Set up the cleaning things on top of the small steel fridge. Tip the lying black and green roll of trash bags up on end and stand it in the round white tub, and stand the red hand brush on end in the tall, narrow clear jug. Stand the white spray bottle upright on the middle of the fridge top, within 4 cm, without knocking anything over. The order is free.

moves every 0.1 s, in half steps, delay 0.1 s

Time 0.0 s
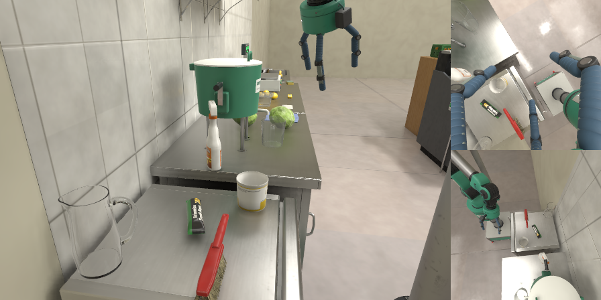C522 R569526459529590533595469499128e614410338

hold
R497504498502500501500
R489512495505500503500
R479524492509500508500
R467538489513500513493
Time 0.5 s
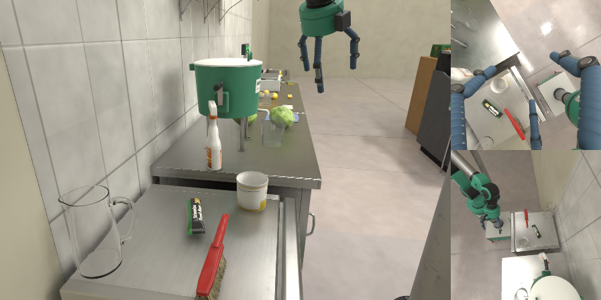C522 R567529459527589536596472498128e614410337

R453552485517500518500
R441566481520500524490
R432572477520496533500
R430574476517494538490
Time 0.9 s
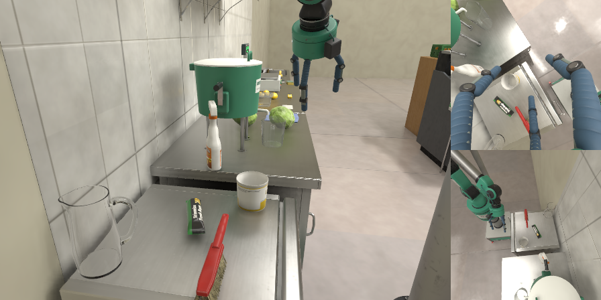C522 R555542455512587548599489495111e615411335

R427576477513492541500
R427578477509488543489
R429574474504486544500
R432574470498486546485
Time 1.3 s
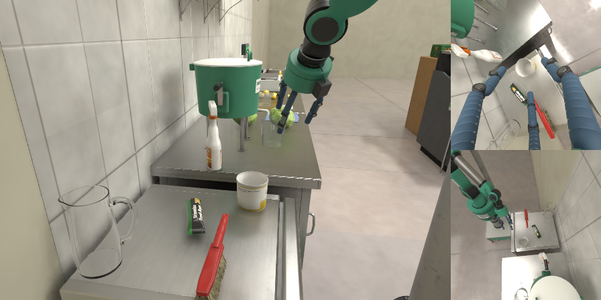C522 R540558450484583554598518502090e614415336

R438566474493486543500
R454552479491488534500
R462544486491490527500
R459548482489490526500e461496565
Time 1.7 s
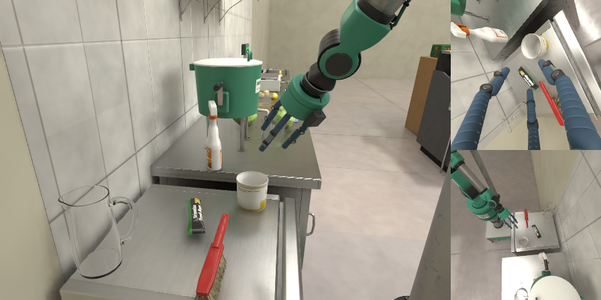C522 R529570445460579547590542507076e608415345

R451560477484486530500e458516577
R447570468477484535500e452530595
R444576466470482533500
R447578463465482530500
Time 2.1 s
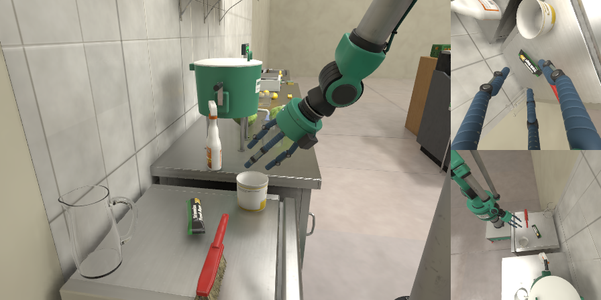C522 R517585439439573529578562508076e598420364

R452574464465482528500
R454570468465484523500
R462560470469486516500
R472548476475488511500
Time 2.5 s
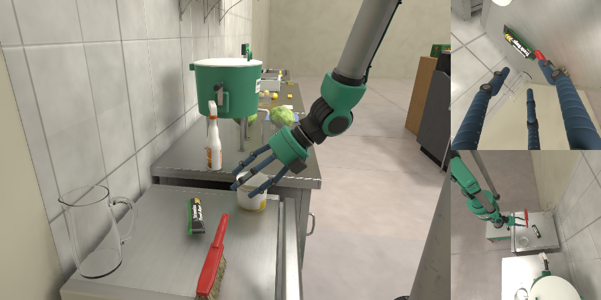C522 R508599432426567504567574498076e587432387

R484534483480492506500
R489522491488494504500
R494510494495496501500
hold
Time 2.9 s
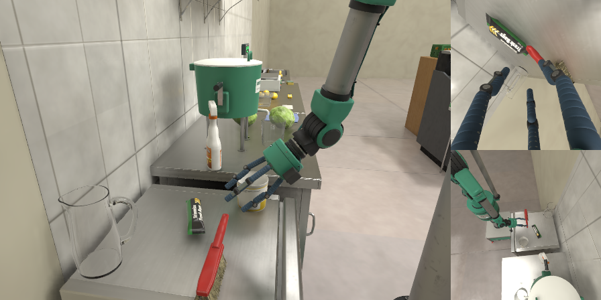C522 R505605429424565493565576494076e583437395

hold
R499502502
R497508501
R496518500
R493534500
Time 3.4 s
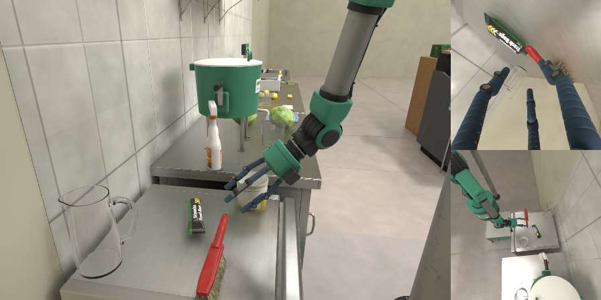C522 R504606429424565493565576494076e582439396

R488548500499502502500
R484554500
R482550499502500501500
R479542499
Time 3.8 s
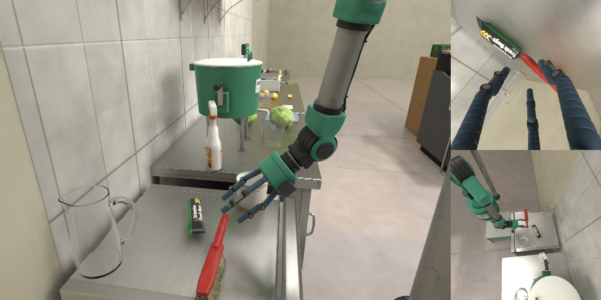C522 R502616429424564493565576493076e576448403

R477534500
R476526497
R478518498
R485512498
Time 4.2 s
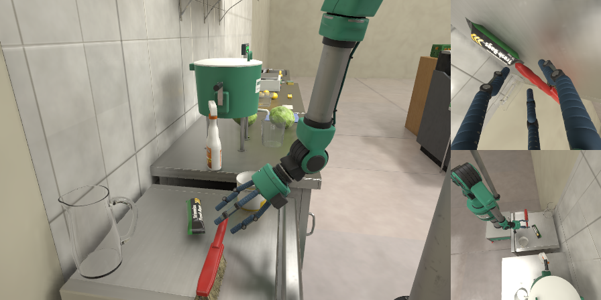C522 R496623429424564493564576494076e571453406

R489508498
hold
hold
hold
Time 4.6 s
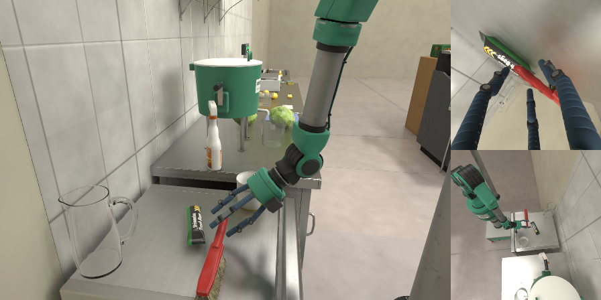C522 R494625429424564494564576494076e569454406

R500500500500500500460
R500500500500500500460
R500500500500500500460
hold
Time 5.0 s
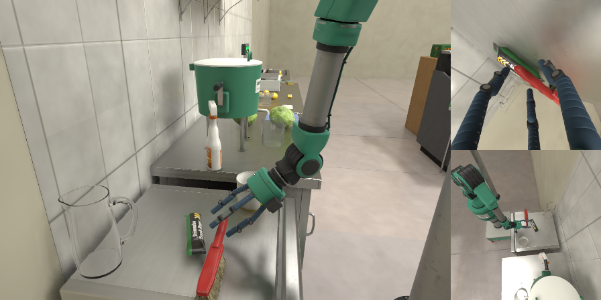C522 R495625429424564494564576494076e569454406

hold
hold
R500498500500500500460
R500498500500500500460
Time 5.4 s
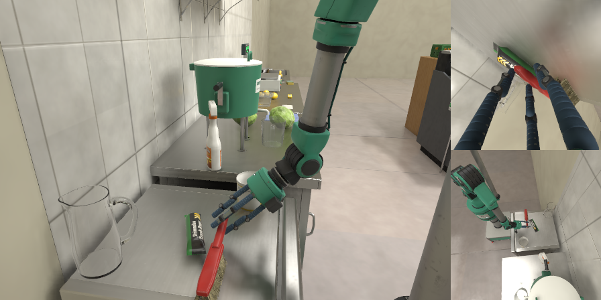C522 R494625429424564494564576494044e569454406

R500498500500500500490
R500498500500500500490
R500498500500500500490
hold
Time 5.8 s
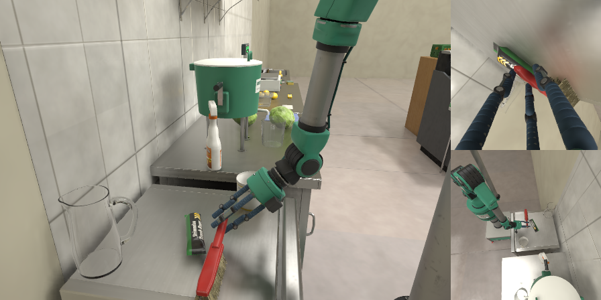C522 R494625429424564494565576494044e569454406

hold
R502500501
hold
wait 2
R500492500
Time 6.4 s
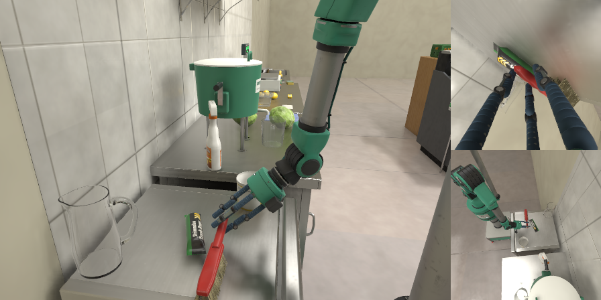C522 R495625429424564493564576494044e569454406

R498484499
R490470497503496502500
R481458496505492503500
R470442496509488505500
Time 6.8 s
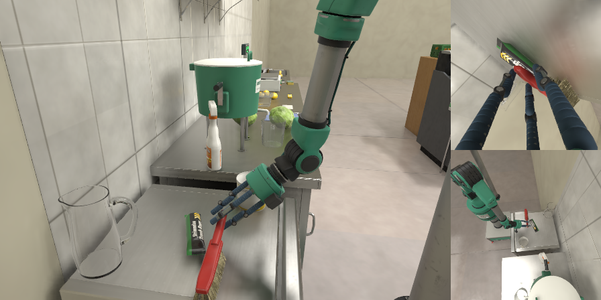C522 R492620428423564494564577499044e570450402

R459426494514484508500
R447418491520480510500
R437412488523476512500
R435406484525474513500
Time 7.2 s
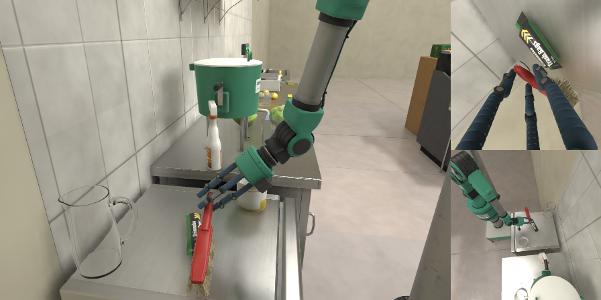C522 R481603426420560492558579520044e572441392

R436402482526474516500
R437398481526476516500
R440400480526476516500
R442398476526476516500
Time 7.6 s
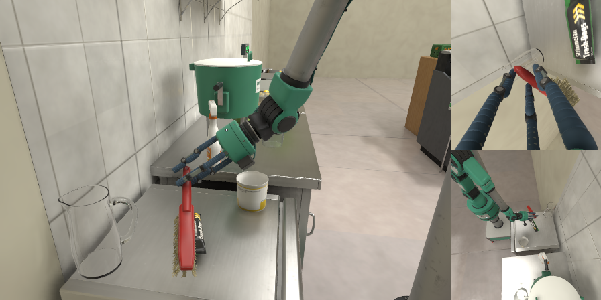C522 R468581422416554489544577547044e574433380

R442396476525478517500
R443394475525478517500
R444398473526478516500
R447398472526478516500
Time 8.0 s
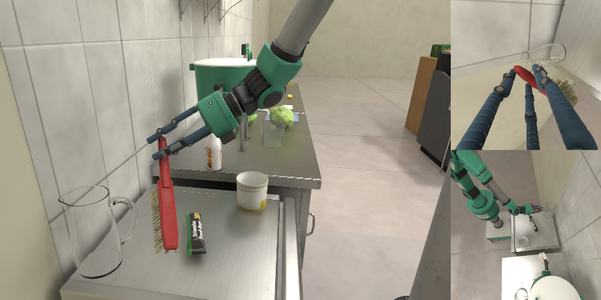C522 R455559417413547485525569568044e578427370

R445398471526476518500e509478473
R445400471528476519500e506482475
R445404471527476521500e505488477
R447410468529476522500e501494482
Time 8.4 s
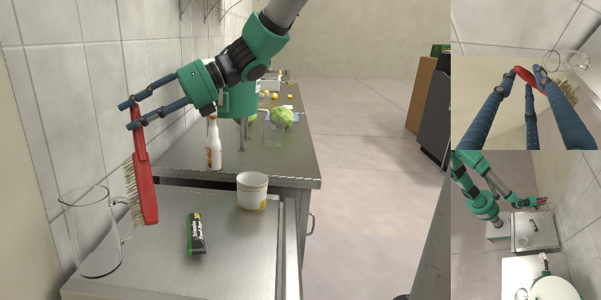C522 R443538410410539479504554584044e580423364

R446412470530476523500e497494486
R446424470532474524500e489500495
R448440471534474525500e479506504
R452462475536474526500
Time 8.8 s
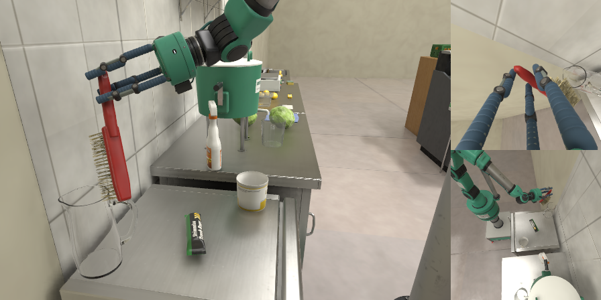C522 R431522404409529471479529593044e578423362

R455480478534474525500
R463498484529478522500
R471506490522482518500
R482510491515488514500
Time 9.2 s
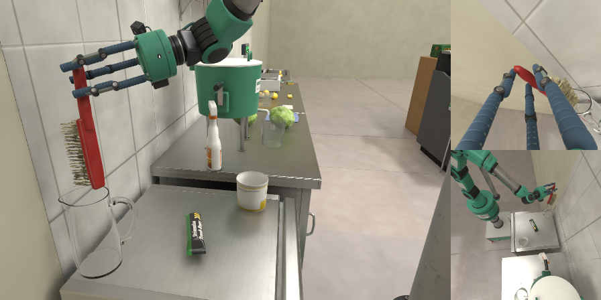C522 R423520400410522461461502592044e570427366

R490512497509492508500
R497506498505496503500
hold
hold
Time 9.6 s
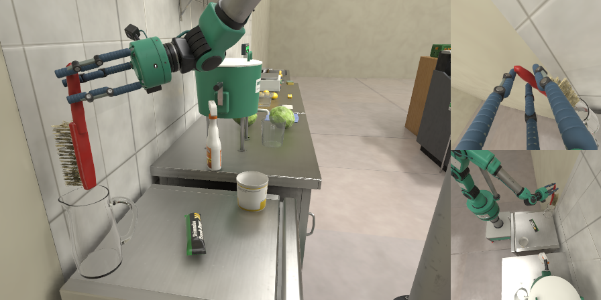C522 R421522399411521459457497590044e568429368

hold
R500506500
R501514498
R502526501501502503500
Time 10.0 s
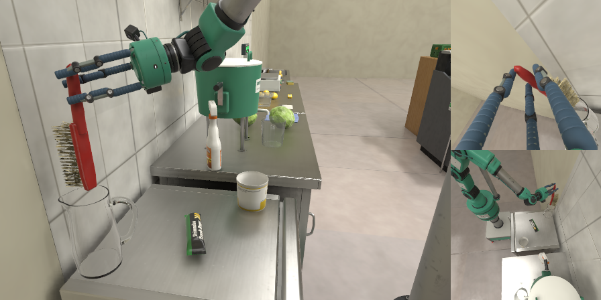C522 R421524399411521459458497591044e567430368

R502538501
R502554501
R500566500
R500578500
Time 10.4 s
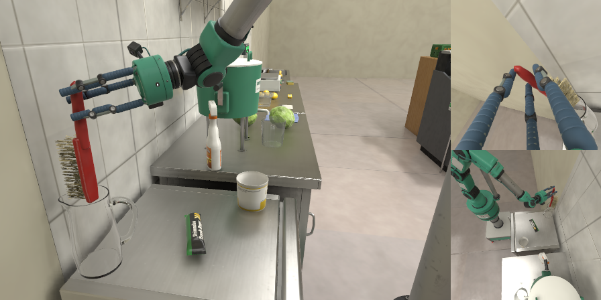C522 R421535399411520460458496591044e563434372

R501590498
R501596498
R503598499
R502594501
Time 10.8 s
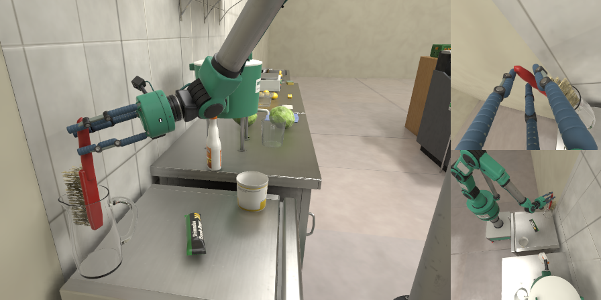C522 R421555399411520460458496591044e554444378

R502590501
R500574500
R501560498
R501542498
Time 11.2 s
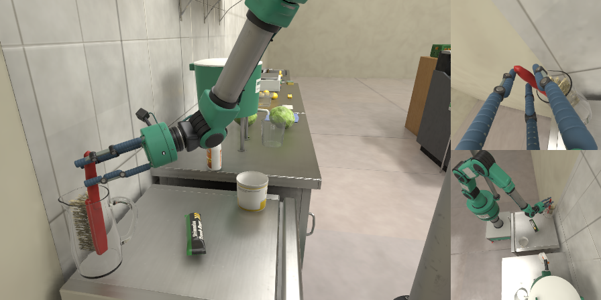C522 R421572399411520460458496591044e547454384

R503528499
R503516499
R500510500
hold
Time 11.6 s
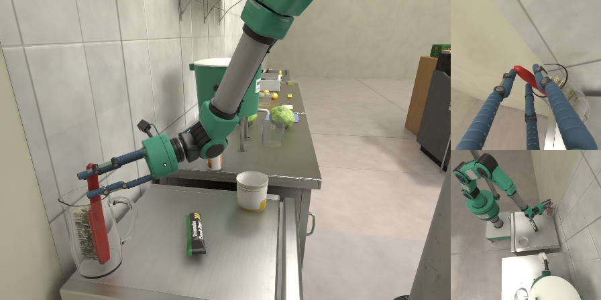C522 R421577399411520460458496591044e545457385

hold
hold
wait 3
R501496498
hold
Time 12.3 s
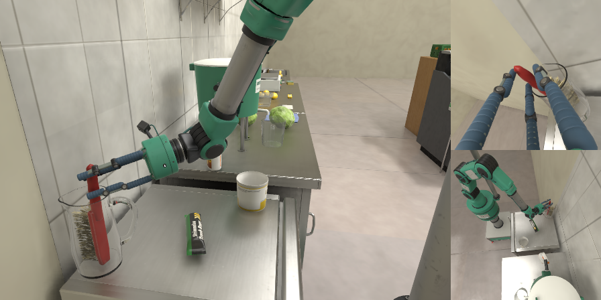C522 R421577399411520460458496591044e545457385

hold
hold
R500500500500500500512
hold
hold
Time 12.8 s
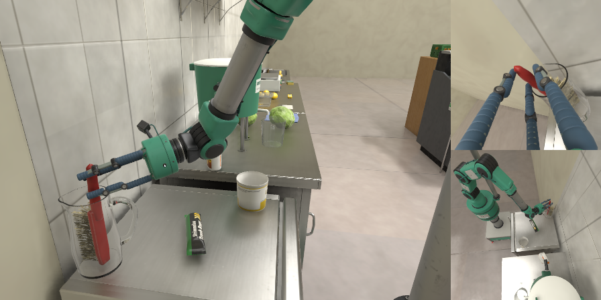C522 R421577399411520460458496591044e545457385

hold
hold
hold
hold
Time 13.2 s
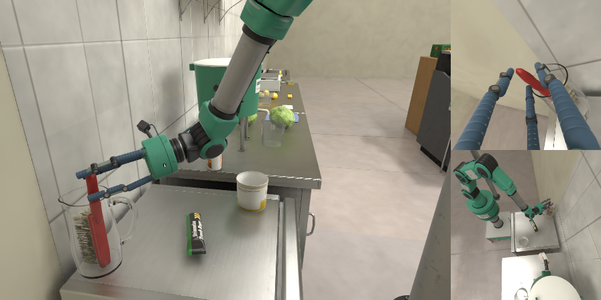C522 R421577399411520460458496591056e545457385

hold
R507496504
R516492508
R529486513
R537484516499502497500
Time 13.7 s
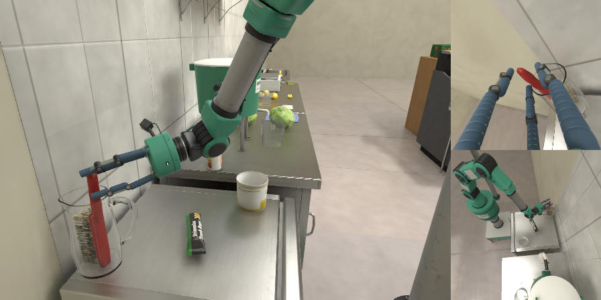C522 R425575401411520460459496591056e548455385

R545484515494506494500
R549488508488510493500
R544498501482518491500
R538504495475526487500
